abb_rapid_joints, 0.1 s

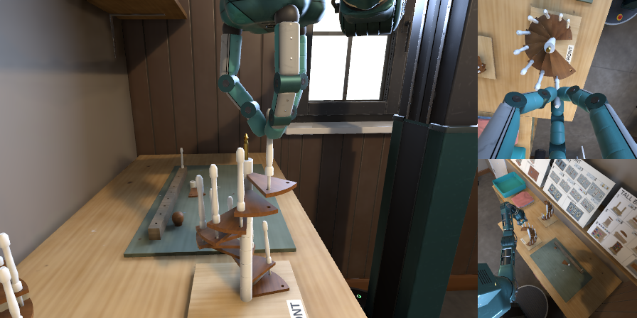R joints -61 73 42 -40 -103 -112, 431 492 291, -2 1 -100, -94 34 2, 1, tips 0 -9 152, 7 4 152, -8 5 152. Torso joints 721. Base. Camera 473 779 337, -3 -96 -28, -100 3 -1
MoveAbsJ [-60.8,72.6,41.7,-39.5,-102.9,-112.4], vmax, fine, tool0;
g_MoveTo 1.2;
Set_thumb [0.0,-9.2,151.7];
Set_index [7.1,4.1,152.2];
Set_middle [-8.1,4.7,152.2];
Set_torso [721.5];
Set_base [0.0,0.0,0.0];

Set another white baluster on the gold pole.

MoveAbsJ [-60.7,71.5,42.5,-39.4,-102.6,-112.2], vmax, fine, tool0;
g_MoveTo 0.0;
Set_thumb [0.0,-2.2,148.4];
Set_index [-2.9,-1.9,146.1];
Set_middle [1.9,-3.3,146.2];
